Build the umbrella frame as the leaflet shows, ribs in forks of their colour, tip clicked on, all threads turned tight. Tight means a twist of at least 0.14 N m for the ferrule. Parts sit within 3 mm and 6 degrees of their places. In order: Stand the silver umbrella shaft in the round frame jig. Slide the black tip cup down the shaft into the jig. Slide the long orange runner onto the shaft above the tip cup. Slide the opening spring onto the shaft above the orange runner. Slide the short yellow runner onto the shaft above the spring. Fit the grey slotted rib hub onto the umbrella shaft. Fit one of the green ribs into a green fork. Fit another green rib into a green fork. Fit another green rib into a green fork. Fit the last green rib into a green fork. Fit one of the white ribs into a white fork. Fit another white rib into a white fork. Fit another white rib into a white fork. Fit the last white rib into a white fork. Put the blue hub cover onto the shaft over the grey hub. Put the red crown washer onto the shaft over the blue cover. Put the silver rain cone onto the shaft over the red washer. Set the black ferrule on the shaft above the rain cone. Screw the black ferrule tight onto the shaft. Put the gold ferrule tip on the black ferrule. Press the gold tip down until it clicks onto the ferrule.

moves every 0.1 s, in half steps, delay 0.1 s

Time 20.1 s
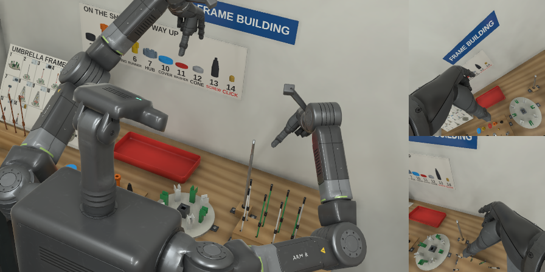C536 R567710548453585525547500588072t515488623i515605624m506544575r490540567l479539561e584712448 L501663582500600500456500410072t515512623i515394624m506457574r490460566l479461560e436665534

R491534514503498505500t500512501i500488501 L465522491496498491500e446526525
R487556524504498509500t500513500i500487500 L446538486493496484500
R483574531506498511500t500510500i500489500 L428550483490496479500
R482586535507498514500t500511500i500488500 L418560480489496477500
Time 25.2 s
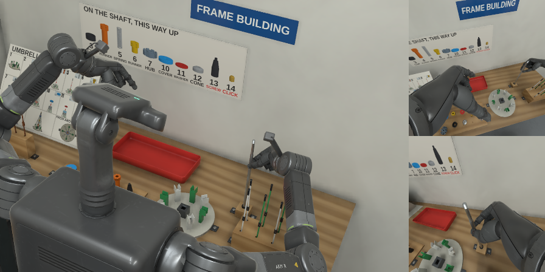C536 R552754568436570531544500590000t515537624i517556626m506544567r490540559l479540554e570737454 L456700569547587482464500407072t515512623i515394624m506457574r490460566l479461560e371711531

R500458498m500500497l500501498
R500444498r499501499e515474507
R497436497
R491436496
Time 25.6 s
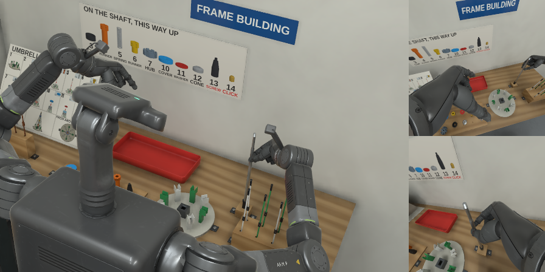C536 R552746568436570531544500590000t515537624i517556626m506544564r490541557l478541552e571734455 L456700569547587482464500407072t515512623i515394624m506457574r490460566l479461560e371711531

R473442494t503516494m500501499r500501499l500501499
R453454492
R424468490
R404476490
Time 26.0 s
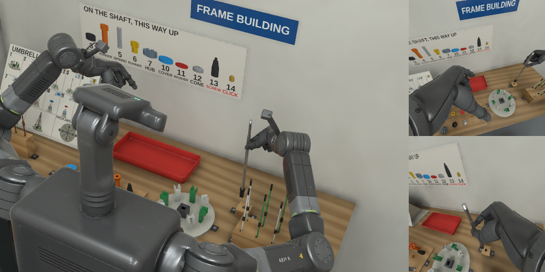C536 R546735567436570531544500590000t515537624i517556626m506545563r490542556l478542551e573730456 L456700569547587482464500407072t515512623i515394624m506457574r490460566l479461560e371711531

R396484488
R394484488
R392484487
R394486488
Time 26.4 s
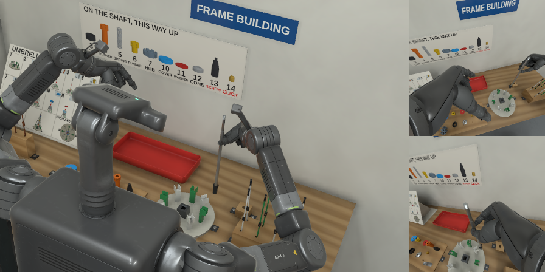C536 R528732566436571531544500590000t515537624i517556626m506545563r490542556l478542551e568732460 L456700569547587482464500407072t515512623i515394624m506457574r490460566l479461560e371711531

R410494489
R428506491e473508519
R459524493e485512505
R478538495
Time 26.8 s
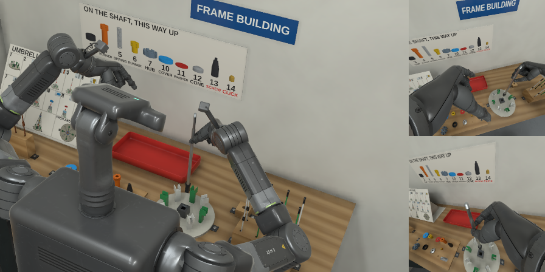C536 R505730564436571531544500590000t515537624i517556626m506545563r490542556l478542551e562734466 L456700569547587482464500407072t515512623i515394624m506457574r490460566l479461560e371711531

R495544497
R500542498
R501534496
R501520496
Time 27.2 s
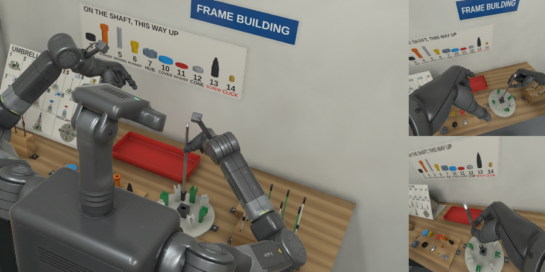C536 R502740564436570531544500590000t515537624i517556626m506545563r490542556l478542551e560739464 L456700569547587482464500407072t515512623i515394624m506457574r490460566l479461560e371711531

hold
R502500498
hold
hold
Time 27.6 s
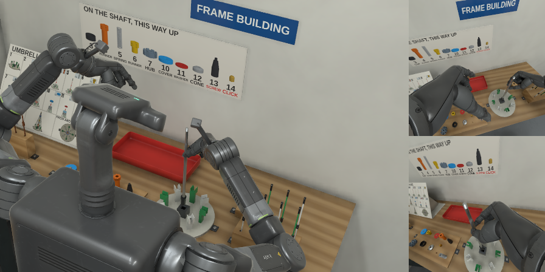C536 R502743563436570531544500590000t515537624i517556626m506545563r490542556l478542551e559741463 L456700569547587482464500407072t515512623i515394624m506457574r490460566l479461560e371711531

hold
hold
hold
R501496496
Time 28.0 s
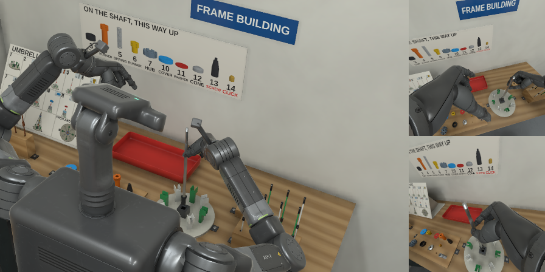C536 R502743564436570531544500590000t515537624i517556626m506545563r490542556l478542551e559741463 L456700569547587482464500407072t515512623i515394624m506457574r490460566l479461560e371711531

hold
hold
Rt504516494r500501500
hold
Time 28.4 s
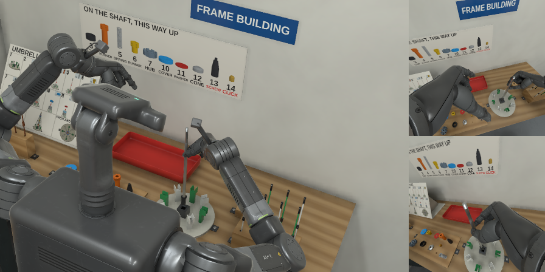C536 R502743563436570531544500590000t515537624i517556626m506545563r490542556l478542551e559741463 L456700569547587482464500407072t515512623i515394624m506457574r490460566l479461560e371711531

hold
hold
hold
hold
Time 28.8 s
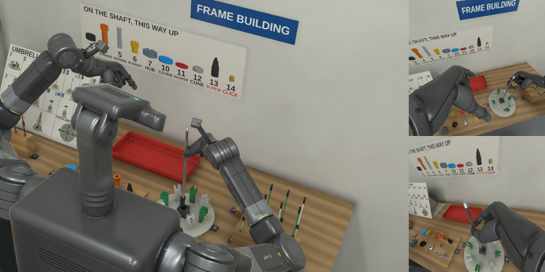C536 R502743563436570531544500590000t516537624i517556626m506545563r490543556l478542551e559741463 L456700569547587482464500407072t515512623i515394624m506457574r490460566l479461560e371711531

R503500497500504500500
R503504495500506500500
R501508494502504500500
R501510494
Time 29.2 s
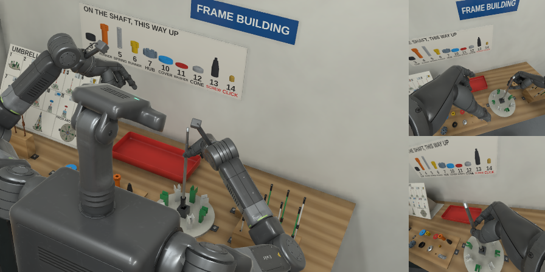C536 R503743563437570532546500589000t516537624i517556626m506545563r490543556l478542551e559741462 L456700569547587482464500407072t515512623i515394624m506457574r490460566l479461560e371711531

R501510496500502500500
R502508498
R500508498
R501510496
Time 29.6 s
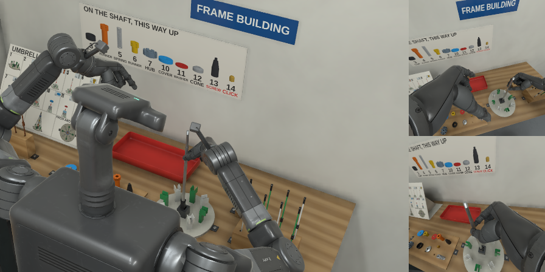C536 R503746563437570534547500588000t516537624i517556626m506545563r490543556l478542551e559743461 L456700569547587482464500407072t515512623i515394624m506457574r490460566l479461560e371711531

R500498498500500500500
R502496498
R500496498
Rt501515495
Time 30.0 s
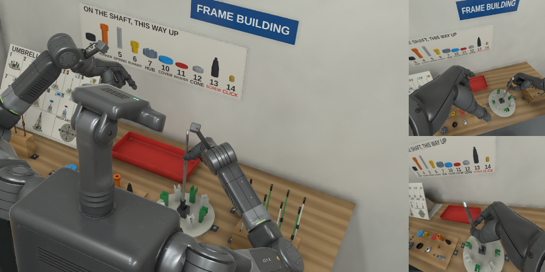C536 R503746563437570534547499588000t517537624i517556626m506545563r490543556l478542551e559743461 L456700569547587482464500407072t515512623i515394624m506457574r490460566l479461560e371711531

hold
hold
R503492497502500498500
R503488495505500497500
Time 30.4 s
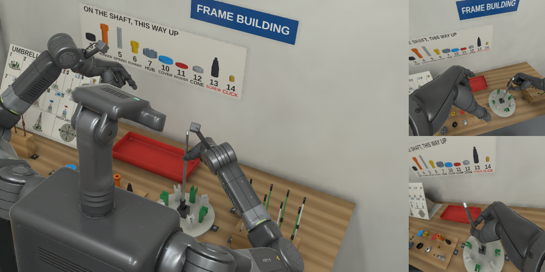C536 R503746563437570534547500588000t517537624i517555626m506545563r490543556l478542551e559743461 L456700569547587482464500407072t515512623i515394624m506457574r490460566l479461560e371711531

R501484494507500497500
R501486496
R500490498502498498500
hold
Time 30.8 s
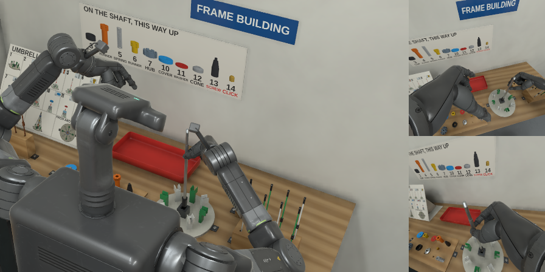C536 R503744563439570536547496588000t517537624i517555626m506545563r490543556l478542551e559743461 L456700569547587482464500407072t515512623i515394624m506457574r490460566l479461560e371711531

R501498496502500500500
hold
hold
hold
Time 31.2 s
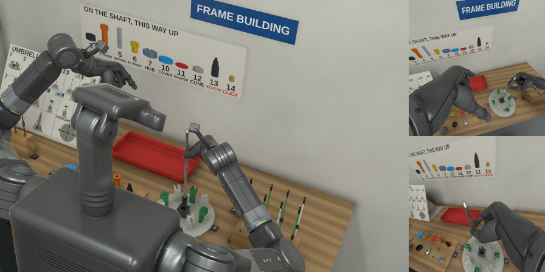C536 R503743563439570536546495588000t517537624i517555626m506545563r490543556l478542551e559743461 L456700569547587482464500407072t515512623i515394624m506457574r490460566l479461560e371711531

R500498498t500516494
R500502498498502502500
R500506498496502501500
R500508498498502502500
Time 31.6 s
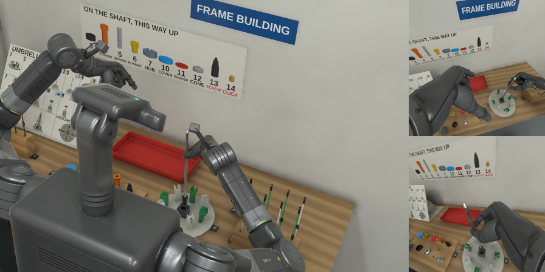C536 R503744563438570536547496588000t516537624i517556626m506545563r490543556l478542551e559743461 L456700569547587482464500407072t515512623i515394624m506457574r490460566l479461560e371711531

R500510498
R500510498
R501508496
R503512497
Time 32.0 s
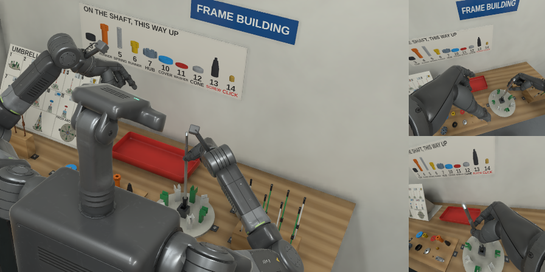C536 R503746563438570536548497588000t516537624i517556626m506545563r490543556l478542551e558744460 L456700569547587482464500407072t515512623i515394624m506457574r490460566l479461560e371711531

R502496498
hold
hold
hold
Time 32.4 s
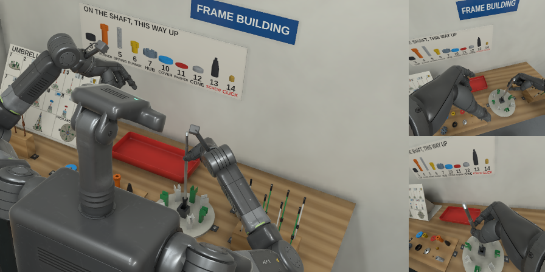C536 R503746563438570536548497588000t516537624i517556626m506545563r490543556l478542551e558744460 L456700569547587482464500407072t515512623i515394624m506457574r490460566l479461560e371711531

hold
hold
R501492496498502502500
R501488496497506503500
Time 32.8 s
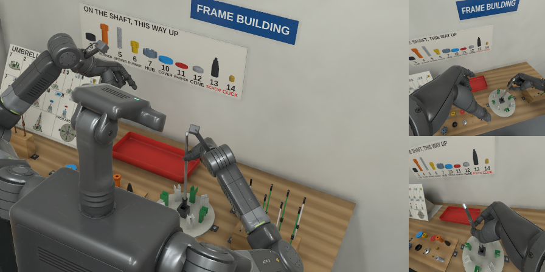C536 R503746563438570536548497588000t516537624i517556626m506545563r490543556l478542551e558744460 L456700569547587482464500407072t515512623i515394624m506457574r490460566l479461560e371711531

R500484498497506503500
R500486498496506501500
R500488498
hold
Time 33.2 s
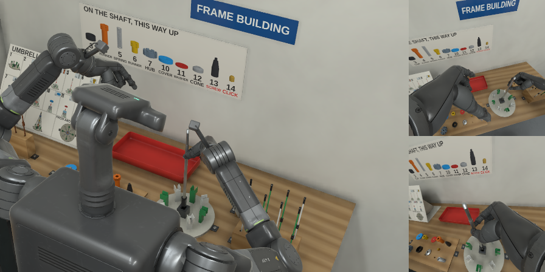C536 R503744563439570537551500586000t516537624i517556626m506545563r490543556l478542551e558743462 L456700569547587482464500407072t515512623i515394624m506457574r490460566l479461560e371711531

hold
hold
R500502498500498500500
R500506500498496502500
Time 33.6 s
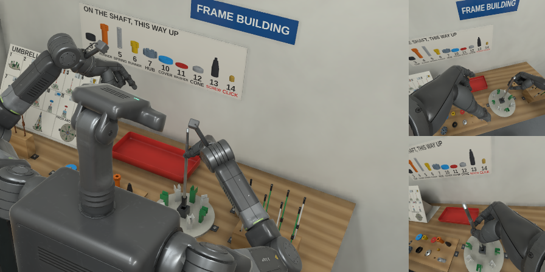C536 R503743563439570537552501585000t516537624i517556626m506545563r490543556l478542551e558743462 L456700569547587482464500407072t515512623i515394624m506457574r490460566l479461560e371711531

R502510498
R500508498
R500510498
R500510498
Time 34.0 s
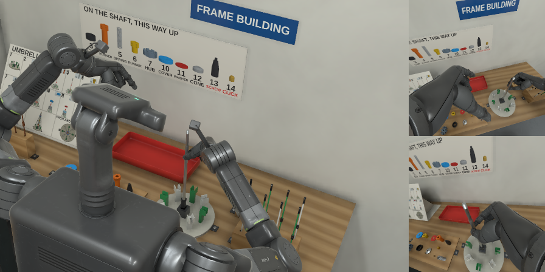C536 R503745563438570535550502586000t516537624i517556626m506545563r490543556l478542551e557744462 L456700569547587482464500407072t515512623i515394624m506457574r490460566l479461560e371711531

R501510496
R501508496
R501508496
R502508498
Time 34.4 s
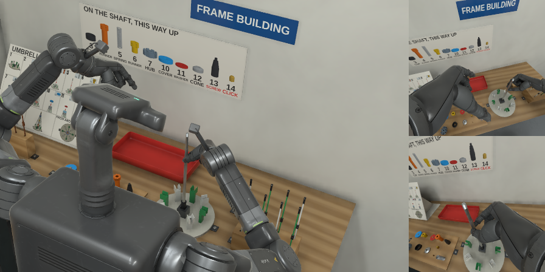C536 R503748563438570535550502586000t515537624i517556626m506545563r490543556l478542551e557745461 L456700569547587482464500407072t515512623i515394624m506457574r490460566l479461560e371711531

R502510498
R500510498
R501508496t503515495
R501508496
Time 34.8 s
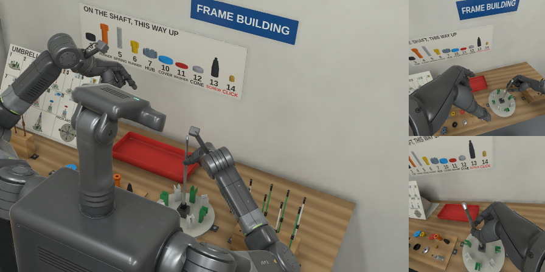C536 R503750563438570535550502586000t515537624i517556626m506545563r490543556l478542551e557746460 L456700569547587482464500407072t515512623i515394624m506457574r490460566l479461560e371711531

R500508498
R500506498
R500502498
hold
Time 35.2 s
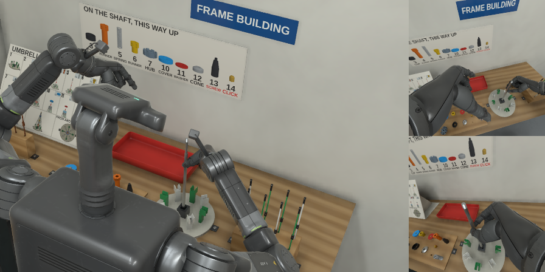C536 R503753563438570535550502586000t516537624i517555626m506545563r490543556l478542551e556747460 L456700569547587482464500407072t515512623i515394624m506457574r490460566l479461560e371711531

hold
hold
Rt501509497i501490496 L494510499t500495501i500504501
Rt500501500i500499500 L487524503t500490502i500510502
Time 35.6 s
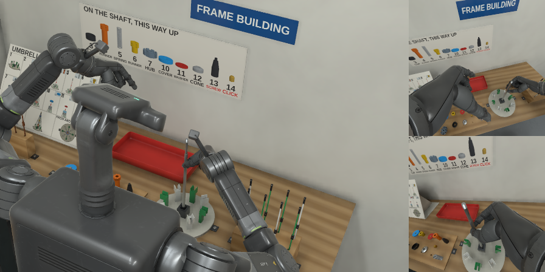C536 R503753563438570535550502586000t516536624i517556626m506545563r490543556l478542551e556747459 L456700569547587482464500407072t515512623i515395624m506457574r490460566l479461560e371711531

Rt500499500i500501500 L478544509502502502500t500489501i500511501
Rt500499500i500501500 L468562514501502504500t500487500i500513500
R505494495t500498500i500502500 L460578516501502504500t500490500i500511500
R510488492t500498500i500502500 L458584516503502505500t500489500i500512500
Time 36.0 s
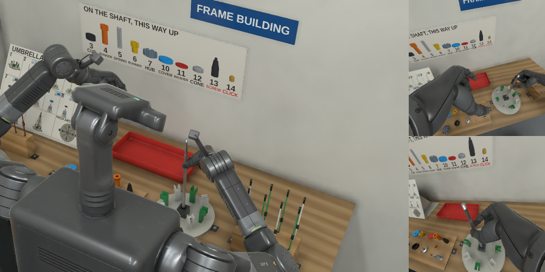C536 R503753563438570535550502586002t516534625i517557626m506545563r490543556l478542551e556747459 L451709571545587482463500407052t515499625i515408625m506457574r490460566l479461560e365715526

R519478488t500493500i499508500m500500502r500499502l500499501 L457586517503502505500t500488500i500512500
R527470481498500498500t500495500m500499506r500500504l501498505 L457588517t500489500i500512500
R535458473497500495500m500499504r500499504l500498503 L455588519501502504500t500490500i500505500
R539450463497500493500m500499507r500497505l501498505e539470488 L455586519503502505500t500502500
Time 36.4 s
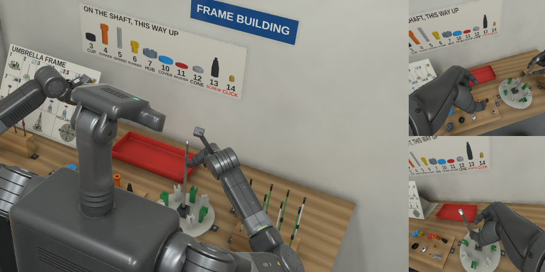C536 R507748560439571534550502586011t516529625i516565626m507544567r490543559l478540554e559745458 L440731576542589482462500408029t515484625i515425625m506457574r490460566l479461560e355717516

R545442452496500491500t499500500m500500504r500497504l500499504 L455588519503502505500t501491498i501512498m500500499r500500499l500500499
R547436445494500489500m500501504r500498504 L457588517503502505500t500499500i500502500m499500500r500499500l500500499
R549432443493500486500m500500502r500500502 L457586517503502505500t500492499i500507499m500500499r500500499
R549432443493500486500m500500502r500500502l501500502 L455586519501502504500t499501501i499495501m500500501r500500501l500500501
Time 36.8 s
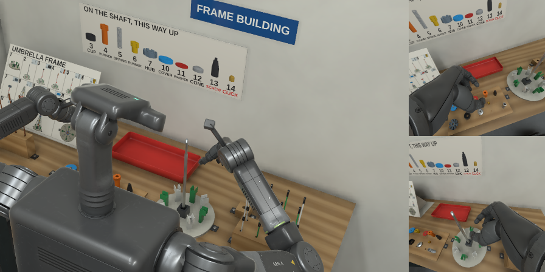C536 R517736550444577532551501586012t515528625i516566626m507544572r490539564l478539558e568738455 L430750581539591483460500408021t516479624i516431625m506457574r490460566l479461559e349717510

R549432443493500486500 L455586519501502504500
R549432441493500486500m500500502r500501501 L455588519503502505500
R545438444492500488500 L457586517503502505500
R539446451494500491500 L457586517501502504500
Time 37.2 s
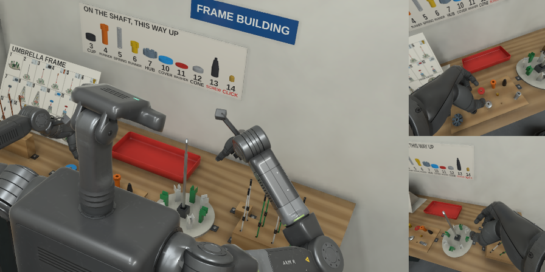C536 R526724539452583529552500586011t515529625i516566626m507544573r490540566l479539560e577729451 L422767585536592483458500409023t515479625i515427626m506457574r490460566l478461560e348721507

R530458465495500493500 L459588518501502504500
R521472478497500495500 L461584518503502505500
R511486488 L466574515
L476562509502500502500
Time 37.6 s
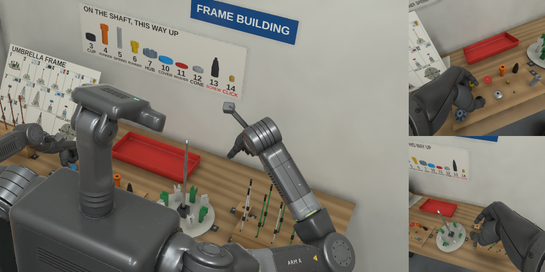C536 R533714531457586526552500585011t515529625i516566626m507544574r490540566l479539560e581722449 L411789590533593484457500410023t515480625i515427626m506457575r490460566l478461560e352730506

L487542503502500502500e512516503
L496524501
hold
L502500498
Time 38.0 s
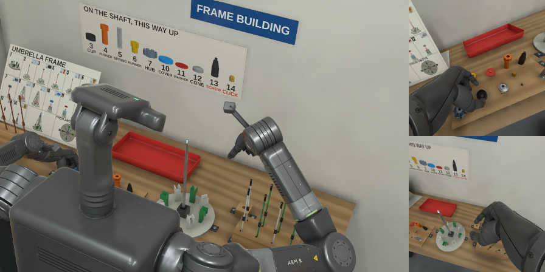C536 R533714531457586526552500586011t515529625i516566626m507544574r490540566l479539560e581722449 L409797591533593484456500410023t515480625i515427626m506457575r490460566l478461560e355734506

hold
hold
hold
R500498498500500498500 L500496498
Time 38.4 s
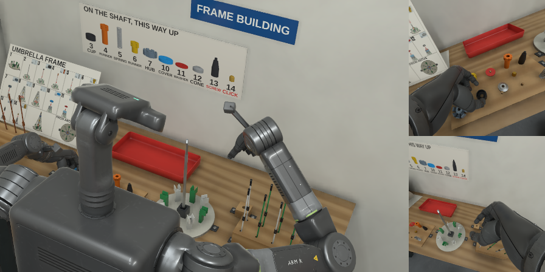C536 R533715531457586526552500586011t515529625i516566626m507544574r490540566l479539560e581722449 L409797591532593484456500410023t515480625i515427626m506457575r490460566l478461560e355734507

L501494496
L501494496
hold
hold
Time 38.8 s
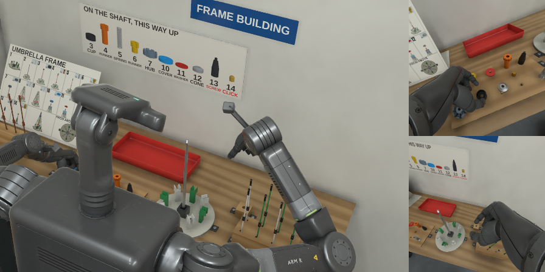C536 R533715531458587526552500586011t515529625i516566626m507544574r490540566l479539560e581721449 L409797591532593485457500410023t515480625i515427626m506457575r490460566l478461560e355734506

hold
hold
hold
hold
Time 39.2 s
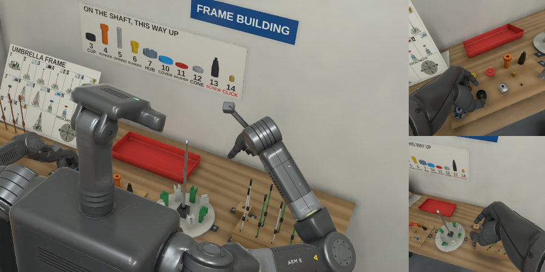C536 R533715531458587526552500586011t515529625i516566626m507544574r490540566l479539560e581721449 L409797591532593484457500410023t515480625i515427626m506457575r490460566l478461560e355734506

hold
L500506498
L502516498
L503526497500502500500
L500528498
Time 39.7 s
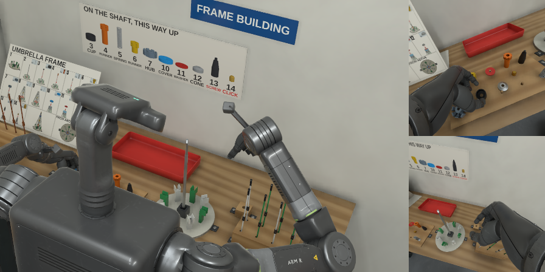C536 R533715531458587526552500586011t515529625i516566626m507544574r490540566l479539560e581721449 L409799591532593484457500410023t515480625i515427626m506457575r490460566l478461560e355735506

L500520498
L500508498
L500500498
hold
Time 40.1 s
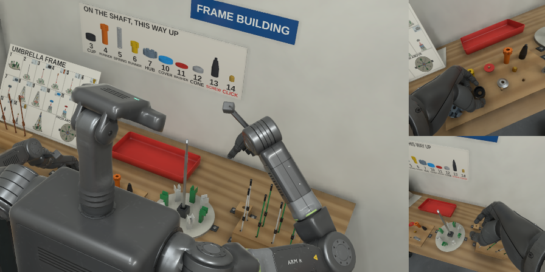C536 R533715531458587526552500586011t515529625i516566626m507544574r490540566l479539560e581721449 L409804590532593484456500410023t515480625i515427626m506457575r490460566l478461560e357738506

Lt500495500i500504500
Lt500493500i500506500
Lt500493500i500506500
Lt500494500i500506500
